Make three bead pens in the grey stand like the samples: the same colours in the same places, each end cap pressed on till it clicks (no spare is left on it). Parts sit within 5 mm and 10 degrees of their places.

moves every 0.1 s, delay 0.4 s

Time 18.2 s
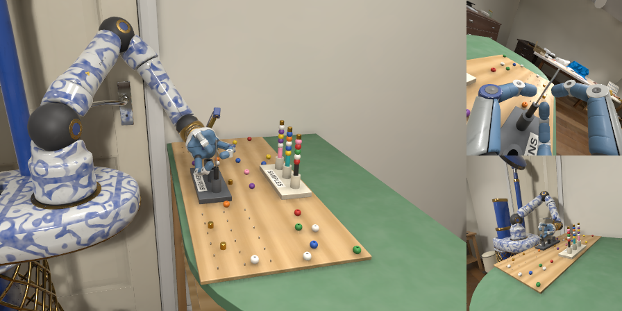C522 R489586455535502406406502465027t500479633i518511633m481511633e418520520

R499501529517502505500
R500502529518502505500
R500503529518502506500
R500504529517502506500
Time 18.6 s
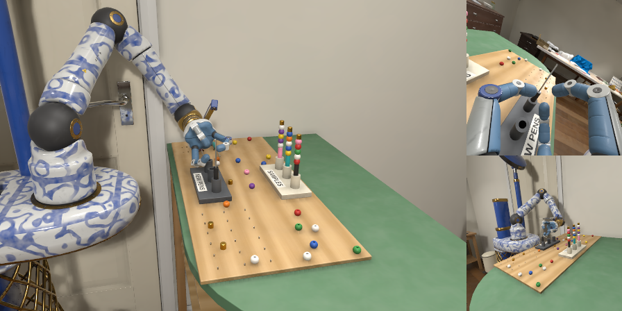C522 R486585465535513407406503465027t500478633i519511633m481511633e415514517

R500504529517502506500e502489487
R501505528518502505500e502490488
R501506528518501505500e504491488
R502506528518501506500e506492488
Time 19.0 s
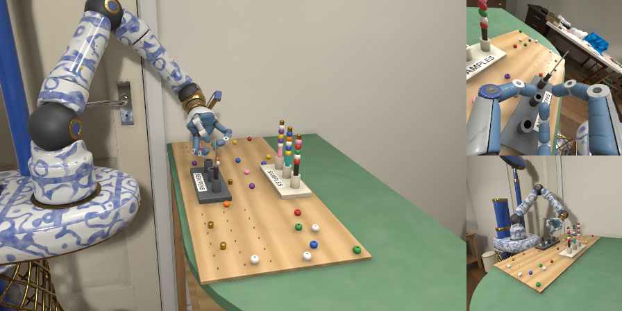C522 R486587478530539413405503469028t500478633i519511633m481511633e415505509

R502507528518501506500
R502507528519502505500
R501508528519501505500
R501508528518501506500
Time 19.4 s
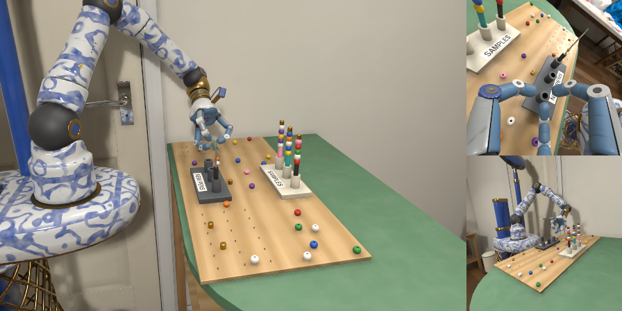C522 R486590491524561425404503472028t500478633i519511633m481511633e417501504

R502509528518501506500
R502509527518501505500
R502509526519501505500
R501510526519501505500
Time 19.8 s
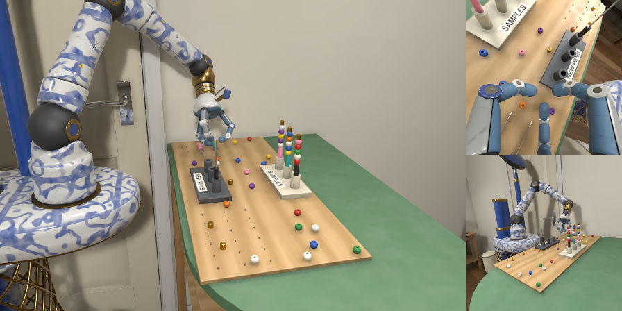C522 R486594505516582446403502474028t500478633i519511633m481511633e421498498

R501510525519501505500
R501511524519501505500
R501511521518501505500e509500492
R501512516516501504500
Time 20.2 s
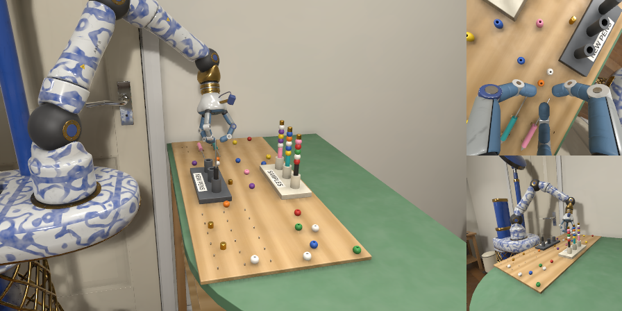C522 R486598517508595469403501476028t500478633i519511633m481511633e425498495

R501511510513501503500
R501507504508501502500
R500502501
R499500500501500500500
